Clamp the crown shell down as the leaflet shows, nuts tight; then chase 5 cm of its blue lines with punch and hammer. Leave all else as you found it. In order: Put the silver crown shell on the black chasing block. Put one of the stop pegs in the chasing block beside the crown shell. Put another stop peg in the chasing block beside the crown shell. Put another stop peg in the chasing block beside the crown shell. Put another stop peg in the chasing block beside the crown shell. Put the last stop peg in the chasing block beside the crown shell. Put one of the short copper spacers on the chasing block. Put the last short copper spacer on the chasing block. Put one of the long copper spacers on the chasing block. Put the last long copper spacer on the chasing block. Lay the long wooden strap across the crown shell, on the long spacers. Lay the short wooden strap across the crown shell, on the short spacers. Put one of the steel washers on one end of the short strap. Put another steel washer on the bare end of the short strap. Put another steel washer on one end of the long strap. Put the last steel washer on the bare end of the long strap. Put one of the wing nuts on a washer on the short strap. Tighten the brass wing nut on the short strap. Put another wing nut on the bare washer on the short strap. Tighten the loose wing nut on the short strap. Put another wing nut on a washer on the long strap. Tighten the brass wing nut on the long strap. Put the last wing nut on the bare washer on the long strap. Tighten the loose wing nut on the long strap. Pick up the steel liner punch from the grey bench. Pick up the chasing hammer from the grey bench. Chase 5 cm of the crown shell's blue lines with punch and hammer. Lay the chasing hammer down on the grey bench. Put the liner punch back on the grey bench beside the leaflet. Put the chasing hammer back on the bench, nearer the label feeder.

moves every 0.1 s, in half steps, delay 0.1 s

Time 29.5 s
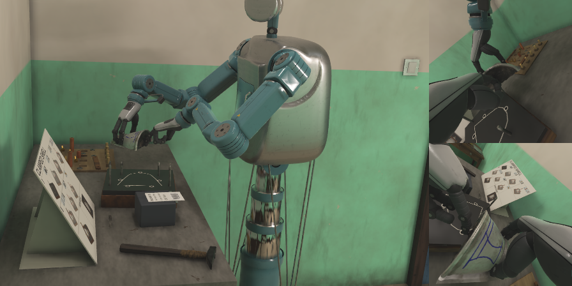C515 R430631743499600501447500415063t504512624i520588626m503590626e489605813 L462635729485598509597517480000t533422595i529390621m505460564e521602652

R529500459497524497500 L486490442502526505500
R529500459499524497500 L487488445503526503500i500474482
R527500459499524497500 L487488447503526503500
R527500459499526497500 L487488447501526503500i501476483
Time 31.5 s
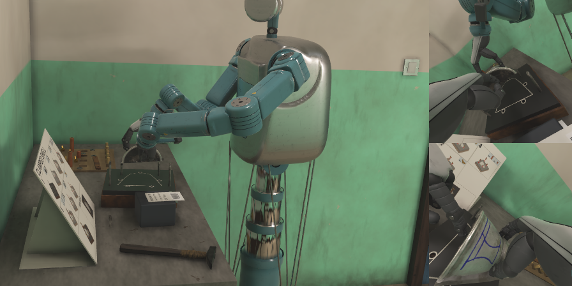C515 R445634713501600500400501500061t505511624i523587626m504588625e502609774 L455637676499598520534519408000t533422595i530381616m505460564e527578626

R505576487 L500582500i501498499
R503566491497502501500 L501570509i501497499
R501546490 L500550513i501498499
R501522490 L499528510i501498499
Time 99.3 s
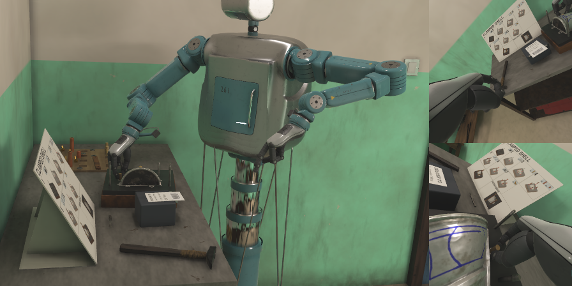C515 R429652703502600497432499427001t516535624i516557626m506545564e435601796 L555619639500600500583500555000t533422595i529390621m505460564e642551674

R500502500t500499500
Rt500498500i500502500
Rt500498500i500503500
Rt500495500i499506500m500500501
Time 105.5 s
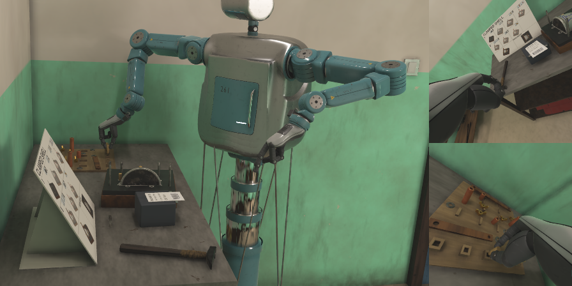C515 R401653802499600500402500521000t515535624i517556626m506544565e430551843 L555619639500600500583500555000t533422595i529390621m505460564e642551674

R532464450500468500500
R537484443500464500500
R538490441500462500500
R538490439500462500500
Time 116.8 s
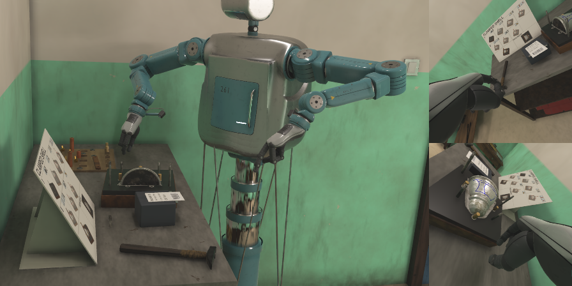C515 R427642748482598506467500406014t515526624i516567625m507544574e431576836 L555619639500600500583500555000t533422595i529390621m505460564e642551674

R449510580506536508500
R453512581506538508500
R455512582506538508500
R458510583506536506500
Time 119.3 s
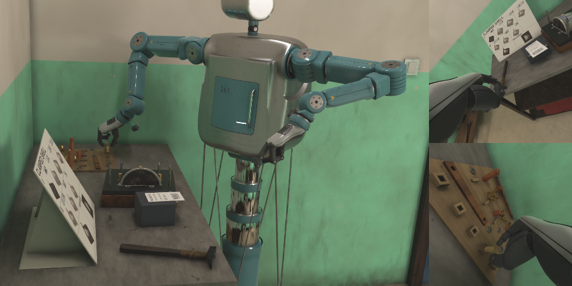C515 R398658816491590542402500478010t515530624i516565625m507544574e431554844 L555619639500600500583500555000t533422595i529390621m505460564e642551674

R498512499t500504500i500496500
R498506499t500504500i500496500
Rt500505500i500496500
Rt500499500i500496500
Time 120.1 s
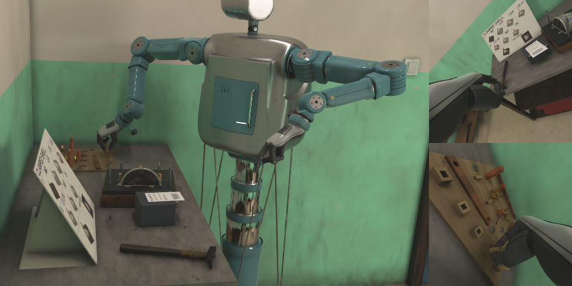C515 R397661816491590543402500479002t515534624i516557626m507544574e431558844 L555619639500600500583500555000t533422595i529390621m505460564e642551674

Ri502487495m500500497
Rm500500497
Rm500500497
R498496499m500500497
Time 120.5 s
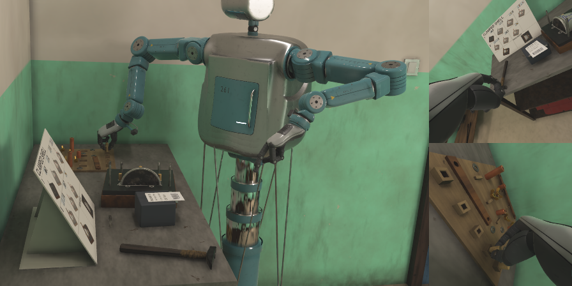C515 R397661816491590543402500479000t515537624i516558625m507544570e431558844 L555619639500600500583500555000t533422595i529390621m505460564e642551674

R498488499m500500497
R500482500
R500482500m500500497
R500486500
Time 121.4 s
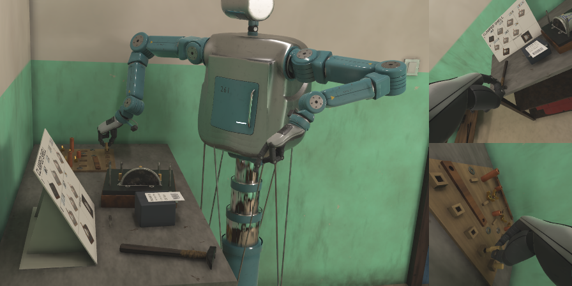C515 R397657816491590542402500479000t515537624i516558625m507544564e431554844 L555619639500600500583500555000t533422595i529390621m505460564e642551674

R481494500501502503500
R467488497504502508500
R455482497505504510500
R444478495505506510500
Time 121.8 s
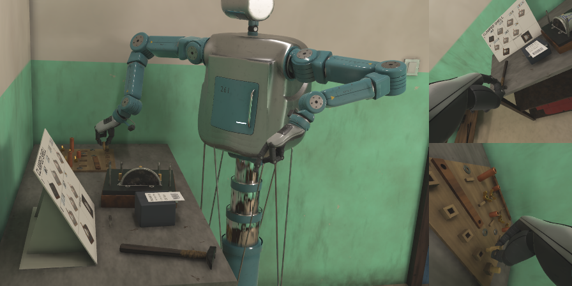C515 R394656816490590543402499479000t515537624i516558625m507544564e430554844 L555619639500600500583500555000t533422595i529390621m505460564e642551674

R436472495506506513500
R431464493508508513500
R427458489509510516500e495520490 Le500498500
R426452489511510517500
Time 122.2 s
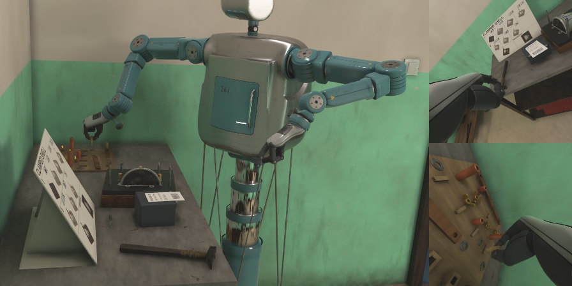C515 R381650815484587547402491483000t515537624i516558625m507544564e430557843 L555619639500600500583500555000t533422595i529390621m505460564e642551674

R417440484514514522500
R426436483512516519500e485524471
R436436484513514517500e483516469
R440430483513514517500e482512466
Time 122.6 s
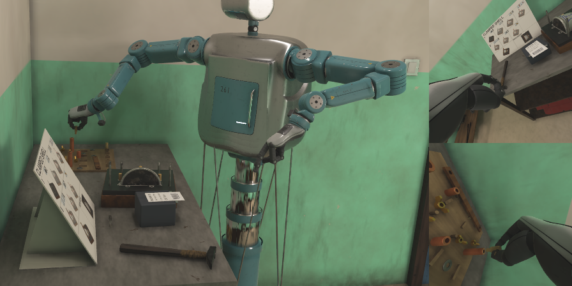C515 R366640813479580556402480491000t515537624i516558625m507544564e428562839 L555619639500600500583500555000t533422595i529390621m505460564e642551674

R448432484513516517500e483512464
R455432484512516515500e483506464
R463436485511514512500
R470442488509512512500
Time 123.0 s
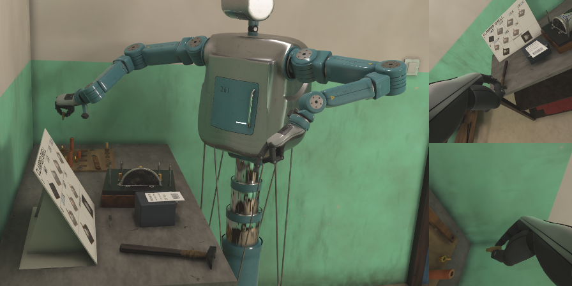C515 R352623809477571567405468501000t515537624i516558625m507544564e425564832 L555619639500600500583500555000t533422595i529390621m505460564e642551674

R480452491507510509500
R486462493506508506500e489494477
R491474495505504504500
R494486498
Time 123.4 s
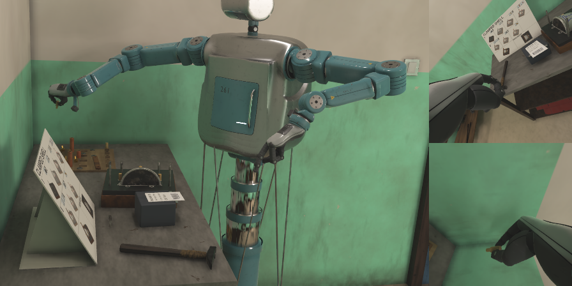C515 R348612807478566572408462506000t515537624i516558625m507544564e422564826 L555619639500600500583500555000t533422595i529390621m505460564e642551674

R497498501502500501500
hold
hold
hold
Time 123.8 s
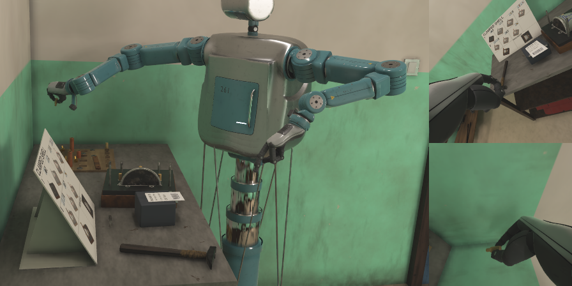C515 R347611807478564573408461507000t515537624i516558625m507544564e422564825 L555619639500600500583500555000t533422595i529390621m505460564e642551674

R501502496
R504508489498500499500t502514495m500501499
R507518473
R513532451497498497500
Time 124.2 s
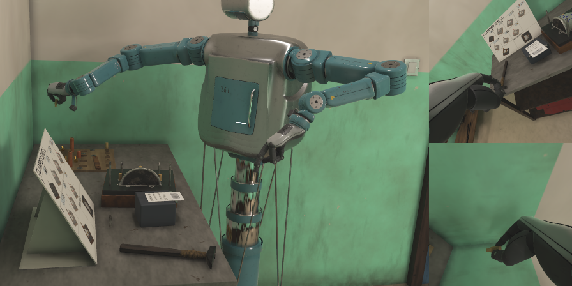C515 R347612805478565573408462507000t515537624i516558625m507545563e422564825 L555619639500600500583500555000t533422595i529390621m505460564e642551674

R521544429496494494500e491520454
R528552408494494494500e491522442
R536554390492494493500e490524426
R549556373493492491500e492524413
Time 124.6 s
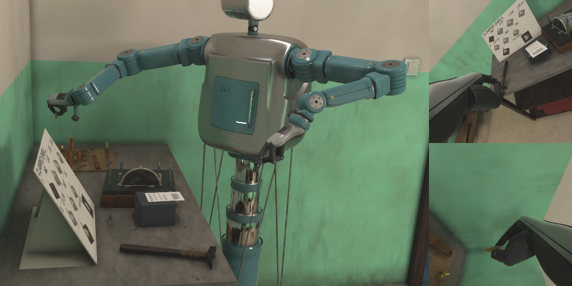C515 R352622789478568570406465505000t515537624i516558625m507545563e420569816 L555619639500600500583500555000t533422595i529390621m505460564e642551674

R560554360491490490500e498520404
R574550350489490490500e505518396
R585544341489490488500e513514384
R597534339488488485500e520508382
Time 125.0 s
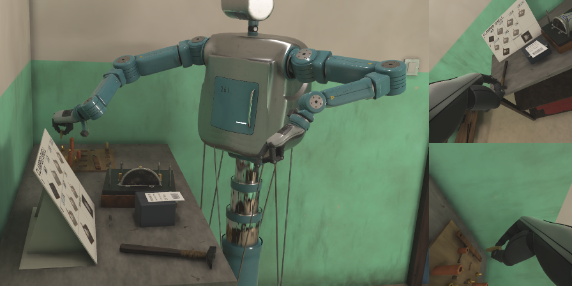C515 R366633758479575563404472500000t515537624i516558625m507545563e420573795 L555619639500600500583500555000t533422595i529390621m505460564e642551674

R609522339488488485500e529496381
R617512346488488485500e537488382
R624502352488488485500e546480387
R628494365488488485500e551476397
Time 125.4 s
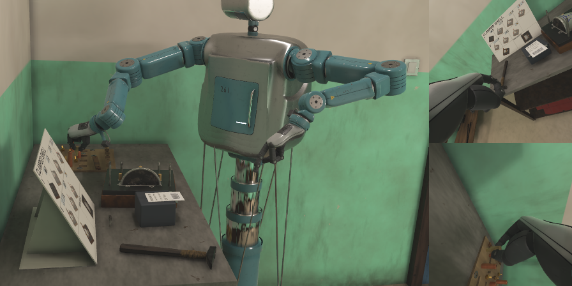C515 R390638725482581555402482494000t515537624i516558625m507545563e426573770 L555619639500600500583500555000t533422595i529390621m505460564e642551674

R629486378489488483500e554470407
R625480396491488484500e554466417
R618476412492490487500e554466430
R608476428492492487500e550468443
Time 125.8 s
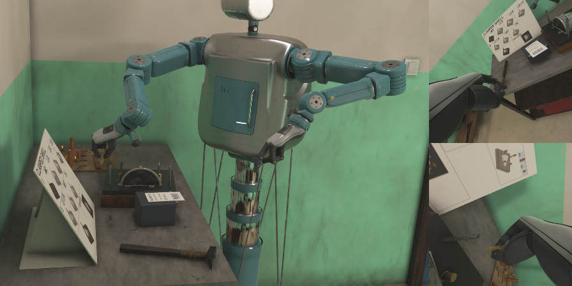C515 R414635702486586548401491487000t515537624i516558625m507545563e437567749 L555619639500600500583500555000t533422595i529390621m505460564e642551674

R592478443494494487500e546472454
R574480458495494490500e535476468
R552486472496496494500e525482477
R531492485e515490486
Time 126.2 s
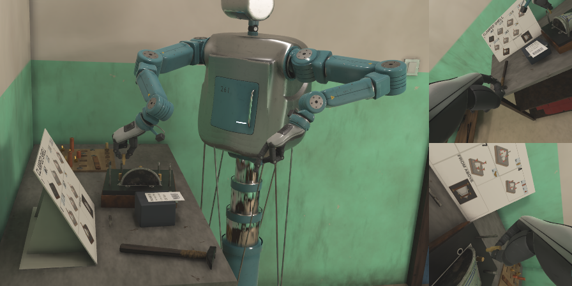C515 R435630689491589544402498482000t515537624i516558625m507545563e447561739 L555619639500600500583500555000t533422595i529390621m505460564e642551674

R513496494499500497500
hold
hold
Rt503513496
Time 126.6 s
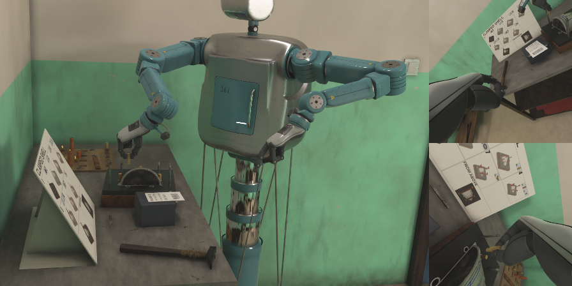C515 R439629687492590543402500481000t515537624i516558625m507545563e449560738 L555619639500600500583500555000t533422595i529390621m505460564e642551674

hold
R500510500
R498526499
R498548499500502500500
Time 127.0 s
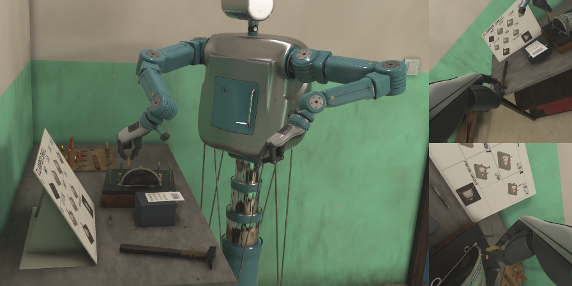C515 R439631687492590543402500481000t516537624i516558625m507545563e449560738 L555619639500600500583500555000t533422595i529390621m505460564e642551674

R498566499500504500500
R500568500
R500554500500502500500e523548500
R502534501e514538503
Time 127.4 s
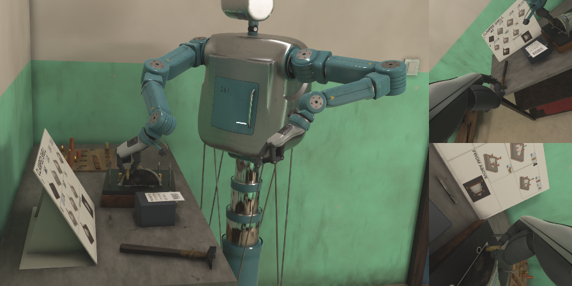C515 R439644687493590543401500483000t516537624i516558625m507545563e454568736 L555619639500600500583500555000t533422595i529390621m505460564e642551674

R499516502
R500504500499500502500
R500500500t500514495i502486495
hold
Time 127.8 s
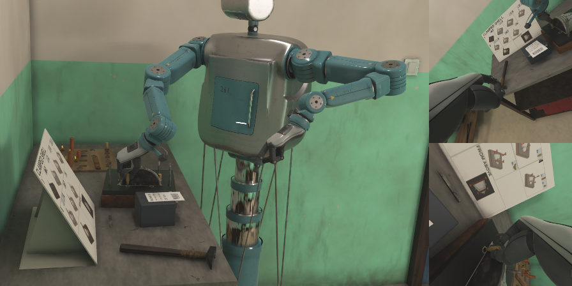C515 R439647687493590543401500484000t517537624i516558625m507545563e456573737 L555619639500600500583500555000t533422595i529390621m505460564e642551674

hold
R499504504498500499500
R495506507496500499500
R495508509494500498500
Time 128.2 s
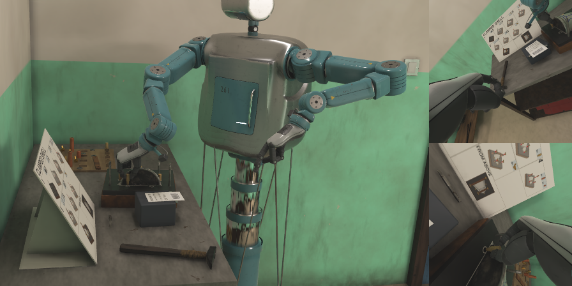C515 R439647687493590542401500484000t517537624i516558625m507545563e455574737 L555619639500600500583500555000t533422595i529390621m505460564e642551674

R500500500500500500500
hold
hold
hold
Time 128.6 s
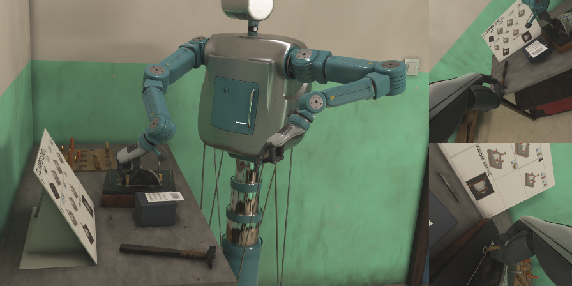C515 R439647687493591542401500484000t516537624i516558625m507545563e455574738 L555619639500600500583500555000t533422595i529390621m505460564e642551674

hold
Rt499513495
Rt499511496i502487495
R504498501498500499500
R506496500494500500500
R506498500
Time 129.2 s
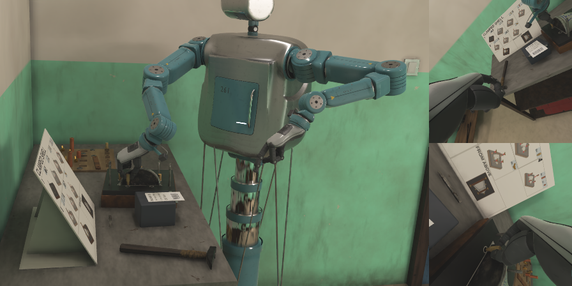C515 R439647687493591541401500484000t516537624i516558625m507545563e454573738 L555619639500600500583500555000t533422595i529390621m505460564e642551674

hold
R500504500
R500506500
hold
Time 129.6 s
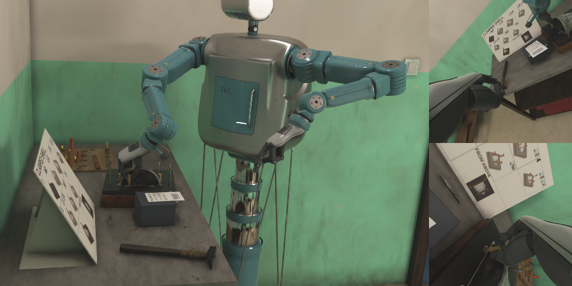C515 R440647687493592539401500484000t515536624i516557625m507545563e453573738 L555619639500600500583500555000t533422595i529390621m505460564e642551674

R500504500t500513496i502487495
R500506500t501513496
R500508500t501514496
R500508500
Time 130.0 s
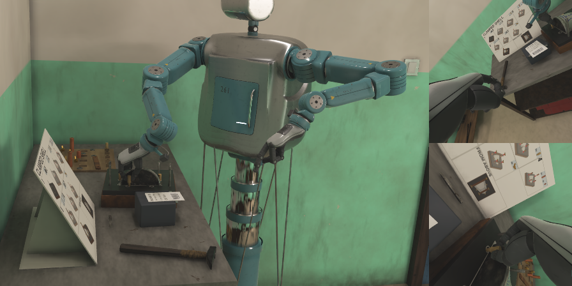C515 R440648687493592539401500484000t515536624i516557625m507545563e454574738 L555619639500600500583500555000t533422595i529390621m505460564e642551674

R500510500
R500500500
hold
hold
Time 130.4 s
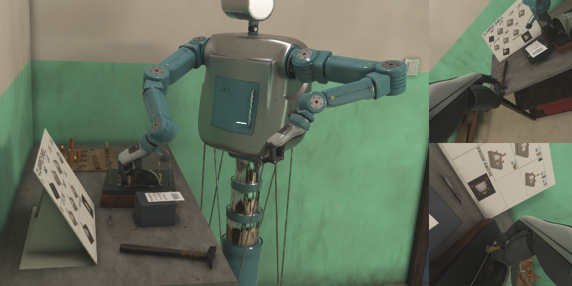C515 R440649687493592539401500484000t514536625i516557625m507545563e454574738 L555619639500600500583500555000t533422595i529390621m505460564e642551674

hold
hold
hold
R499500502499500502500
R496498505498500506500
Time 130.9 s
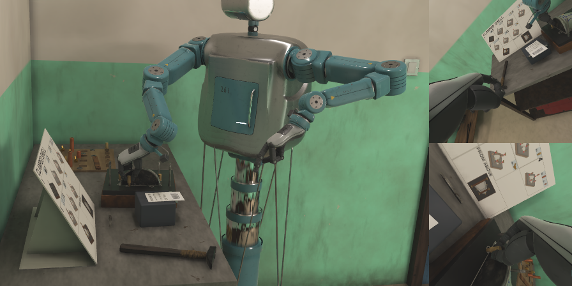C515 R440649687493592539401500484000t514536625i516557625m507545563e454574738 L555619639500600500583500555000t533422595i529390621m505460564e642551674

R494498506497500508500
R494500504
R495502502
R497504501
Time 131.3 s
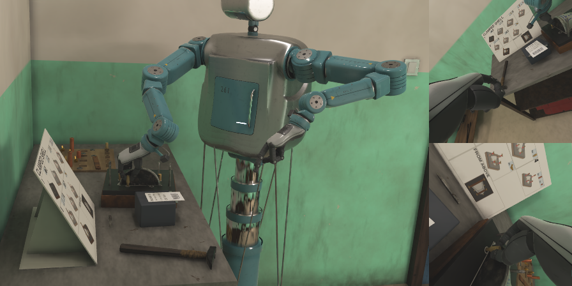C515 R439648688490592538401496484000t516536625i516557625m507545563e453574739 L555619639500600500583500555000t533422595i529390621m505460564e642551674

R499506502
R499506502
R499508502
R499512502
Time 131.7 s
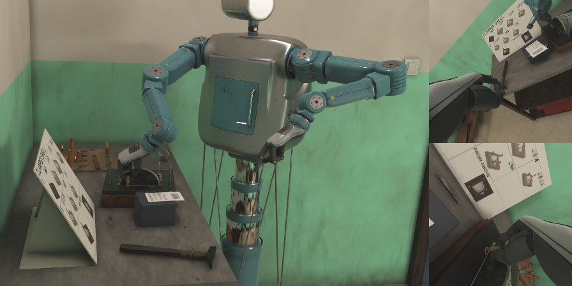C515 R439649688490592538401496484000t516536625i516557625m507545563e454574739 L555619639500600500583500555000t533422595i529390621m505460564e642551674

R499500502
hold
hold
hold
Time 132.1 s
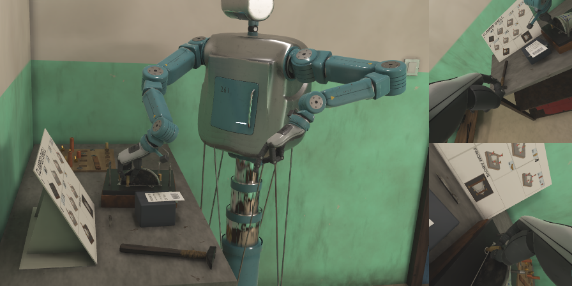C515 R439649688490592538401496484000t516536625i516557625m507545563e453574739 L555619639500600500583500555000t533422595i529390621m505460564e642551674

hold
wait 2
R500500500508500501500
R501500498515500501500
R501498496517500500500
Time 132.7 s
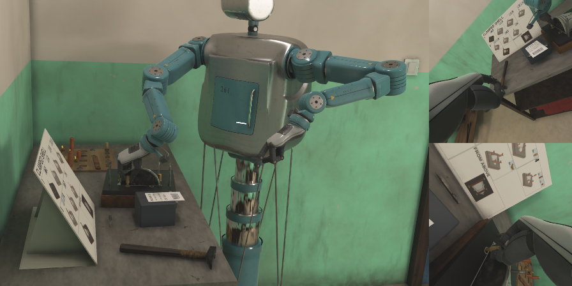C515 R439649688490592538401496484000t516536625i516557625m507545563e455575738 L555619639500600500583500555000t533422595i529390621m505460564e642551674

R501498498515500499500e536516487
R500502500
R500504500
R500506500
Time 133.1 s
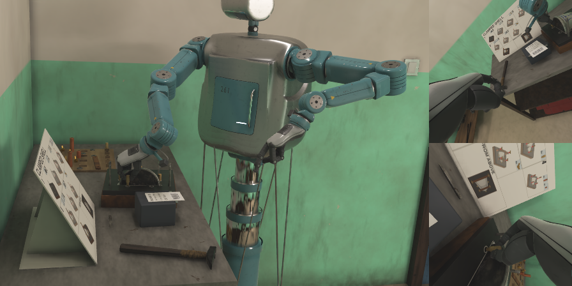C515 R439648687490587548401498484000t516537625i516557625m507545563e462577735 L555619639500600500583500555000t533422595i529390621m505460564e642551674

R499506502e503512503
R499506502e502514505
R499506502t499514495e503512503
R499508502e504510501
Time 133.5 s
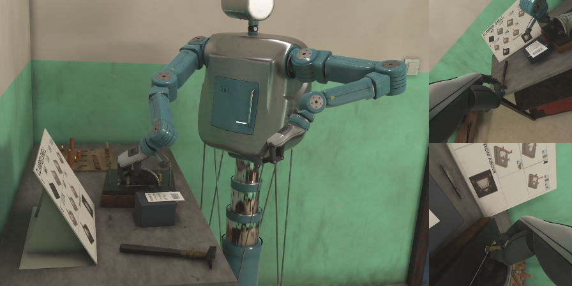C515 R439649687490587549401498484000t516536625i516557625m507545563e463579736 L555619639500600500583500555000t533422595i529390621m505460564e642551674

R499508502e504512501
R499510502
R499510502
R499510502
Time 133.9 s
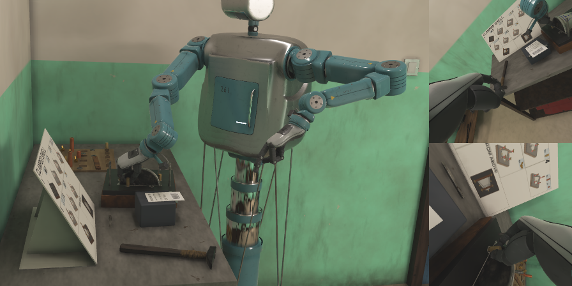C515 R439651687490587548401498484000t516537625i516558625m507545563e464581736 L555619639500600500583500555000t533422595i529390621m505460564e642551674

R499510502
hold
hold
R500500500
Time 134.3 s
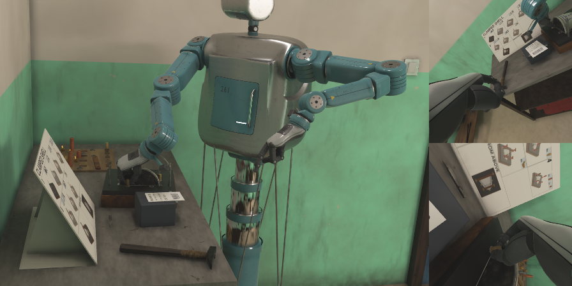C515 R439652687490587548401498484000t516537625i516558625m507545563e465582736 L555619639500600500583500555000t533422595i529390621m505460564e642551674

hold
hold
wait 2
Rt499507498i501493498
Rt501500500i500499500
